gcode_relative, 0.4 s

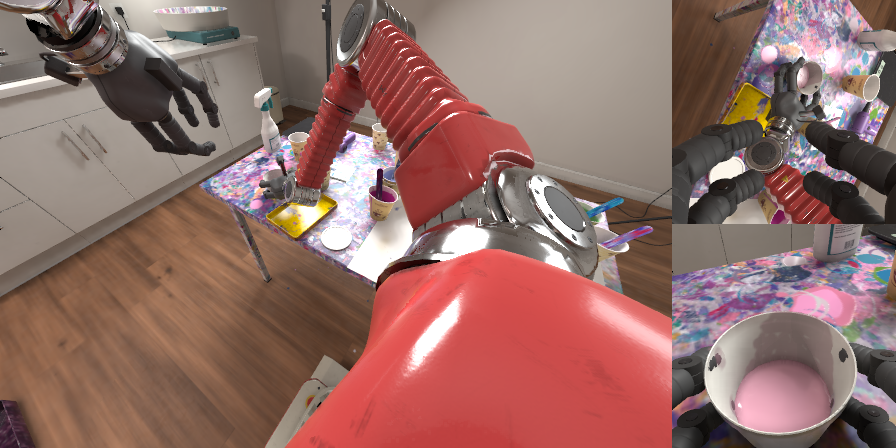R 605 -477 32, 81 -37 -45, -41 -91 0, 73, tips 18 -47 147, 18 43 147, -18 39 146, -18 -42 146. L 487 -246 333, 26 -49 -83, 38 -74 56, 26, tips 18 21 147, 18 -21 147, -18 -21 147, -18 21 147. Camera 103 -66 506, 36 -56 -74, -84 -54 0

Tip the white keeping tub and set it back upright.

T1 G91 G1 X0.0 Y0.0 Z0.0 A0.0 B0.0 C0.0 S77.8
T1 M100 (thumb) 0.1 -4.4 0.0
T1 M100 (index) 0.0 4.3 0.1
T1 M100 (middle) 0.0 4.6 0.0
T1 M100 (ring) 0.0 -4.3 0.0
T2 G91 G1 X0.0 Y0.0 Z0.0 A0.0 B0.0 C0.0 S26.0
